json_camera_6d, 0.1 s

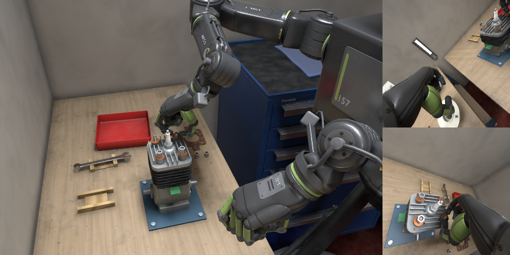R -37 24 875, 0 82 58, -95 -17 25, 7, tips 18 31 106, 18 62 108, 6 44 64, -10 43 57, -21 41 52. L 102 175 573, 0 82 57, 100 1 -1, 18, tips 17 -23 106, 17 -70 108, 6 -44 74, -10 -40 66, -21 -39 60. Base. Camera 706, 0 -82 -57
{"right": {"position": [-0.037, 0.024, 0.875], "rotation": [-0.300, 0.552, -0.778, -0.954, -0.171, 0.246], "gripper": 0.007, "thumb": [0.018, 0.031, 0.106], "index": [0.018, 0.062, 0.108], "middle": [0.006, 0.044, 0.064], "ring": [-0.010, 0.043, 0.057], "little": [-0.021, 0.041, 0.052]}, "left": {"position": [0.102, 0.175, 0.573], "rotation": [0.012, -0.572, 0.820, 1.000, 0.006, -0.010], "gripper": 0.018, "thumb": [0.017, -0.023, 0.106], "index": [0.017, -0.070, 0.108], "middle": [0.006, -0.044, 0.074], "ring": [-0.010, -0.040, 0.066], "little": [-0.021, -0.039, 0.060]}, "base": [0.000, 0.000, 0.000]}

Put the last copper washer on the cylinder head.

{"right": {"position": [-0.038, 0.024, 0.875], "rotation": [-0.308, 0.551, -0.776, -0.951, -0.175, 0.253], "gripper": 0.004, "thumb": [0.018, 0.032, 0.105], "index": [0.018, 0.060, 0.107], "middle": [0.006, 0.044, 0.065], "ring": [-0.010, 0.043, 0.057], "little": [-0.021, 0.041, 0.052]}, "left": {"position": [0.102, 0.175, 0.573], "rotation": [0.012, -0.572, 0.820, 1.000, 0.006, -0.010], "gripper": 0.018, "thumb": [0.017, -0.023, 0.106], "index": [0.017, -0.070, 0.108], "middle": [0.007, -0.044, 0.074], "ring": [-0.010, -0.040, 0.066], "little": [-0.021, -0.039, 0.060]}, "base": [0.000, 0.000, 0.000]}
